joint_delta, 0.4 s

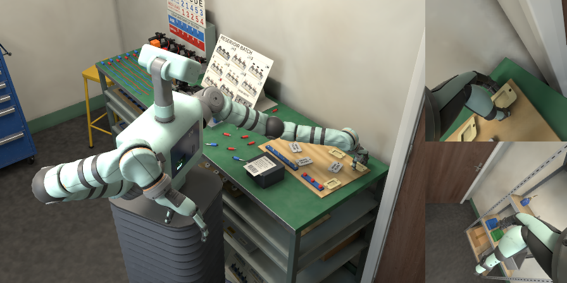R joints 44 127 -11 98 150 -94 41, 356 -433 504, 0 0 -100, 100 0 0, 81, tips 13 -10 103, 18 89 104, 3 90 105. L joints 43 38 -4 48 28 -84 83, 583 540 21, 0 0 -100, -45 -89 0, 40, tips 12 -12 105, 20 -65 105, 6 -65 105. Torso joints 310. Base. Camera 768 -1016 1284, -39 69 -60, 88 46 -4

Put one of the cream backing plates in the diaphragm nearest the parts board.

R501500499500500500500500 L500519497543539445515496t500498500i500502500m500502500
